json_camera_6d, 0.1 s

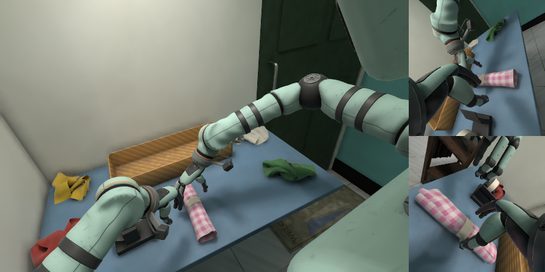R -35 183 670, 11 82 56, -91 32 -28, 68, tips 13 -1 105, 18 80 106, 3 80 105. L -78 198 549, 12 78 62, -41 61 -68, 30, tips 13 -18 105, 18 -61 106, 4 -61 105. Base. Camera 1370, -8 -83 -56
{"right": {"position": [-0.035, 0.183, 0.670], "rotation": [0.404, 0.482, -0.777, -0.908, 0.316, -0.277], "gripper": 0.068, "thumb": [0.013, -0.001, 0.105], "index": [0.018, 0.080, 0.106], "middle": [0.003, 0.080, 0.105]}, "left": {"position": [-0.078, 0.198, 0.549], "rotation": [0.905, 0.175, -0.388, -0.410, 0.607, -0.681], "gripper": 0.030, "thumb": [0.013, -0.018, 0.105], "index": [0.018, -0.061, 0.106], "middle": [0.004, -0.061, 0.105]}, "base": [0.000, 0.000, 0.000]}

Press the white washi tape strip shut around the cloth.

{"right": {"position": [-0.038, 0.191, 0.674], "rotation": [0.404, 0.482, -0.777, -0.901, 0.356, -0.248], "gripper": 0.068, "thumb": [0.013, -0.001, 0.105], "index": [0.018, 0.079, 0.106], "middle": [0.003, 0.080, 0.105]}, "left": {"position": [-0.078, 0.198, 0.549], "rotation": [0.905, 0.175, -0.388, -0.410, 0.607, -0.681], "gripper": 0.030, "thumb": [0.013, -0.018, 0.105], "index": [0.018, -0.061, 0.106], "middle": [0.004, -0.061, 0.105]}, "base": [0.000, 0.000, 0.000]}
